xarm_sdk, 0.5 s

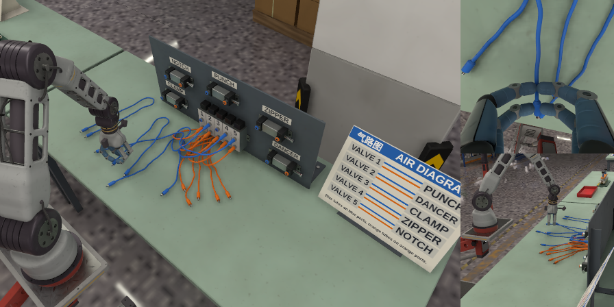R 674 204 48, -8 -3 -100, 34 -94 0, 0, tips 18 -8 130, 18 8 129, -18 11 131, -18 -12 131. Base. Camera 278 -740 1089, 50 45 -74, 65 -76 -2
arm.set_servo_cartesian([673.6, 204.4, 48.3, 179.9, 5.2, 19.7])
arm.set_gripper_position(0)
arm.move_thumb(18.5, -7.8, 130.2)
arm.move_index(18.4, 7.8, 129.3)
arm.move_middle(-18.4, 11.2, 130.8)
arm.move_ring(-18.4, -12.0, 131.3)
base.move(0.0, 0.0, 0.0)

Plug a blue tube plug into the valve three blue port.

arm.set_servo_cartesian([728.7, 140.3, 119.1, 180.4, 5.0, 68.5])
arm.move_thumb(18.3, 6.8, 118.9)
arm.move_index(18.4, -13.4, 114.1)
arm.move_middle(-18.4, -13.8, 112.7)
arm.move_ring(-18.4, 14.0, 112.3)
